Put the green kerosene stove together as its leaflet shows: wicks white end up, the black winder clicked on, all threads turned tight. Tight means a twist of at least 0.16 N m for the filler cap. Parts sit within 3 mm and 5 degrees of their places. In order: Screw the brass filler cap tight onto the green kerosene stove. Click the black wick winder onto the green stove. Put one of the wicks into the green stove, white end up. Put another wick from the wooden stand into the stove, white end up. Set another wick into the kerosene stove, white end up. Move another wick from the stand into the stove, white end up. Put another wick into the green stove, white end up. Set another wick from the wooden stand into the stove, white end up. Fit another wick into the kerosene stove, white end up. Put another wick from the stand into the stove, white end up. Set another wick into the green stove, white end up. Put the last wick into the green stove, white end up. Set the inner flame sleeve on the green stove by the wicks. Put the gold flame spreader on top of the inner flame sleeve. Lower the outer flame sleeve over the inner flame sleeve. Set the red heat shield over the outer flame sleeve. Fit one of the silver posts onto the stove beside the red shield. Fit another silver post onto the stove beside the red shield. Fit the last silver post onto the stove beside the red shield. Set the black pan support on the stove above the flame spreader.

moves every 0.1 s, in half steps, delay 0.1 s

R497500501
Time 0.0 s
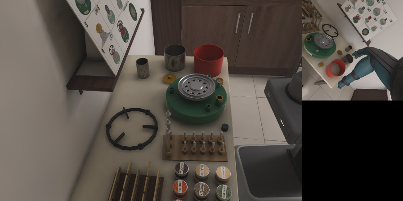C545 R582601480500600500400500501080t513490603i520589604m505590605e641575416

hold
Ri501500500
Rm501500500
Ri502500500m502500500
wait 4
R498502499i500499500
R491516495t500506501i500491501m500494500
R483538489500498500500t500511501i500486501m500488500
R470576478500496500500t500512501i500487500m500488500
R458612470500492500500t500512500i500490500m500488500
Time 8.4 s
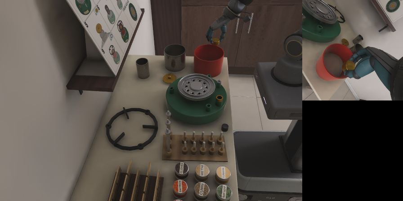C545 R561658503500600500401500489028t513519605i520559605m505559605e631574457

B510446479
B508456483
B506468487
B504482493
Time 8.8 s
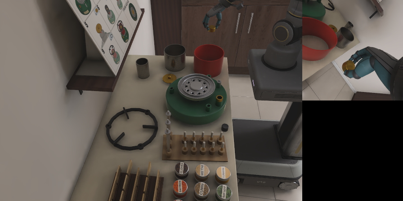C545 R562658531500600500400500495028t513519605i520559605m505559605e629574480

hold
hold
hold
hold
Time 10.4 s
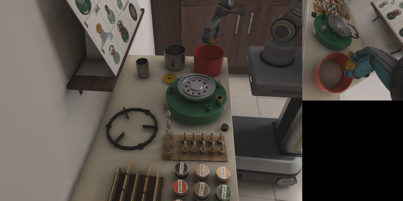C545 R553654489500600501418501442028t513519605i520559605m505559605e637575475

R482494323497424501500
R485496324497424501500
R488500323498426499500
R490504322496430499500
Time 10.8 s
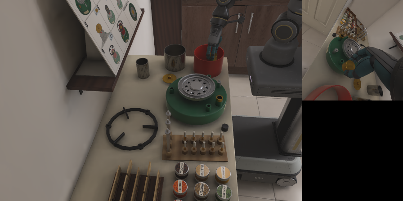C545 R551653460500600501451501413028t513519605i520559605m505559605e632574479

R492510325496436499500
R495520339496446501500
R499528361497456501500
R500534402497468501500
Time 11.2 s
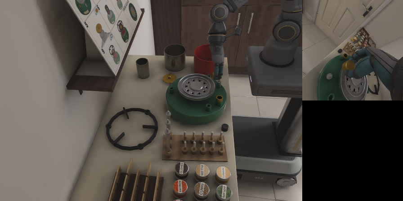C545 R550654431501600501486501401028t513519605i520559605m505559605e615575486

R500534442497480501500
R499524474
hold
hold
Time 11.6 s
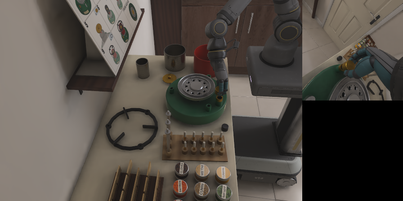C545 R550660418501600500501500400028t513519605i520559605m505559605e603580486

R499500502
hold
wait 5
R501498503
Rt501515496m500494499
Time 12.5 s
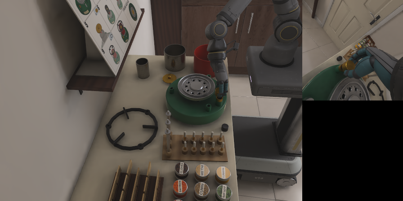C545 R550661418500600500501500400028t513519605i520559605m505559605e603580487

hold
R499498502
hold
hold
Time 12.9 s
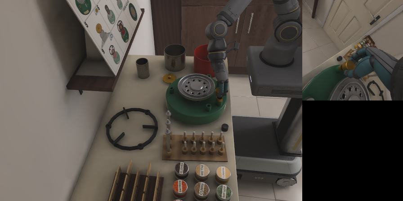C545 R550660418500600500501500400028t513519604i520559605m505560605e603580487

R500512500
R501522498
R501528498
R500522500
R502516501
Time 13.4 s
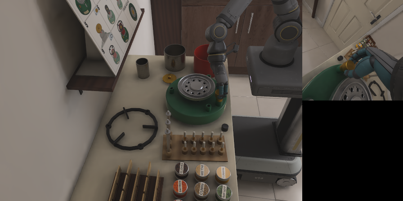C545 R550663418500600500501500400028t513519604i520559605m505560605e601580487

R501510503
R499506502
R499502502
hold
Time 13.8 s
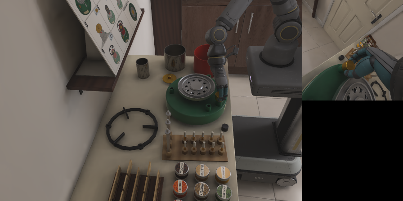C545 R550666418500600500501500400028t513519604i520559605m505560605e600581487

hold
hold
R499500502
R499502502
hold
R499504502
hold
R499498502
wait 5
R499500502502516501500
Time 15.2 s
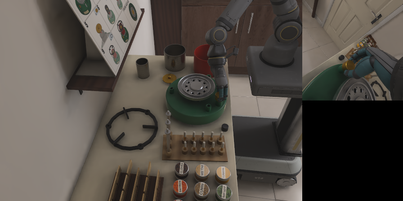C545 R550666418500600500501500400028t513519604i520560605m505560605e600581487

R499498502502534501500
R499498502502556501500
R499498502500572500500
R499500502500584500500
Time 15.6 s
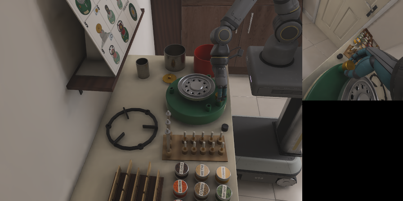C545 R550666418500600501481501402028t513519604i520559605m505560605e604579486

R499500502500588500500
R499500504500582500500
R499500502500572500500
R499500502500566500500
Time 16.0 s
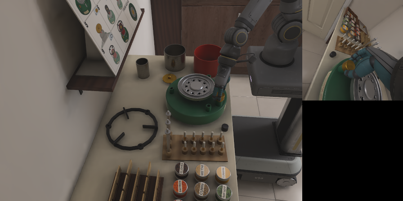C545 R550666418500600501438501422028t513519604i520560605m505560605e614576481

R499500502500562500500
R499500502500564500500
R499500502500564500500
R499500502500574500500e508502473
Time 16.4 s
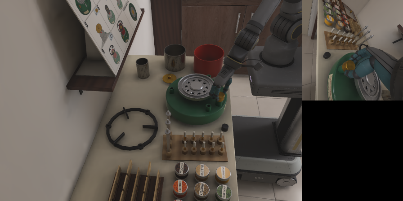C545 R550666418501600501414501448028t512519604i520559605m505560605e618575478

R497498501499584502500
R497498501499592502500
R497500501501596503500t503514497m499492498
R497500501500598500500
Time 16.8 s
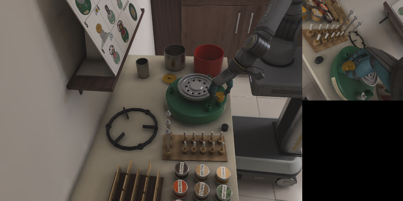C545 R550666417501600500400501492028t511519604i520559605m505560605e619576473

R499500502500598500500
R499500502500598500500
R499500502501598498500t504516496i499494499m500494498
R499502504501598498500
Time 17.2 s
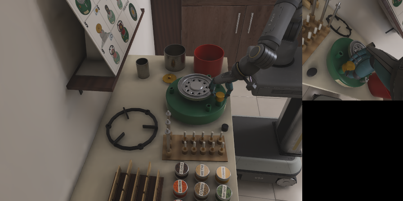C545 R550666417499600500411500546028t511518604i520558605m505559605e615579465

R499502502501598498500
R499502502501598498500
R499500502499598497500
R499500502499598497500
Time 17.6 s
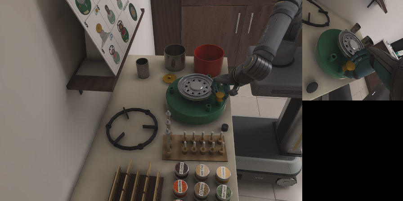C545 R550666417499600500449499586028t512519604i520559605m505559605e609586455

R499500502498598499500
R499500502499596497500
R499500502499596497500
R497500501499590497500
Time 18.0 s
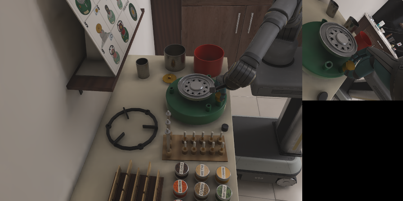C545 R550666417499600500502500600028t512519604i520559605m505560605e603593448

R497500501498584499500
R497500501498570499500
R499500502499556497500t504515496i499492498
R499500502497536497500
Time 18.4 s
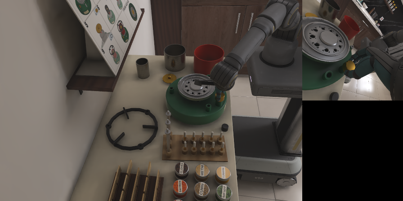C545 R550666417499600501546500589028t512519604i520559605m505560606e597600445

hold
hold
hold
Rt503512498i499493499
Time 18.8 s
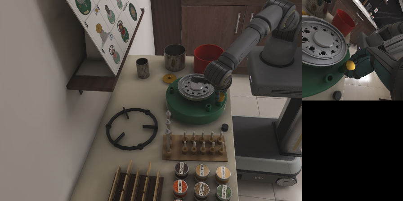C545 R550666417499600500556500583028t513519604i520559605m505560605e595602445

R497496501t501505499i500497499m500497499
R497488501500492500500t500499500i500501500m500501500
R497480501500482500500i500501500
R499476502500462500500t500498500i500501500m500502500
R502480501498440499500t500497500i500502500m500502500
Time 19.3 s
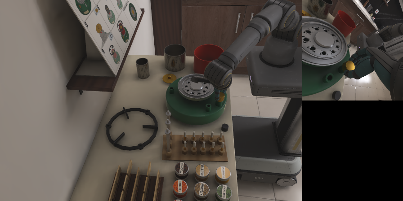C545 R550665417500600500553500585030t513518604i520561605m505562606e595602446

R502486501500414500500t500495500i500504500m500504500
R502492501500390500500
R502496501500374500500
R501498503500366500500
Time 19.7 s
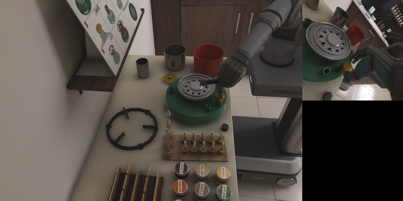C545 R550662417500600499513501599038t513514604i520564605m505565606e601595447

R501498503500364500500
R501498503500364500500
R501498503499364502500
R501498503499364502500
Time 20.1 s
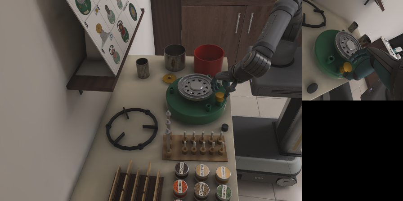C545 R550662417501600500440501580039t513513604i520565605m505566606e611584456

R501498503499364502500
R501498503500366500500
R501498503500378500500
R501498504498390499500
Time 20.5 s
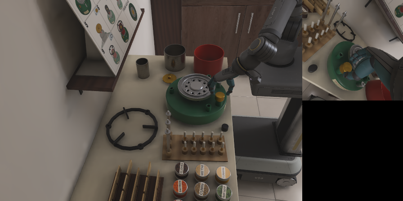C545 R550662417501600500401501514039t513513604i520565605m505566606e618577471

R499498504498404499500
R497498503498416499500
R495498502497428501500
R495498502499436502500
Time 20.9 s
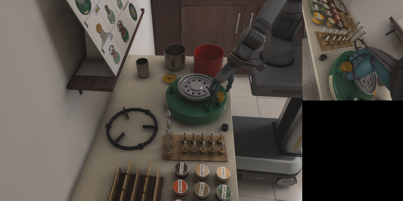C545 R551662418501600501410502456039t513513604i520565605m505566606e621575478

R495498502499438502500
R497498503500432500500
R497498501500422500500
R498498499498414499500
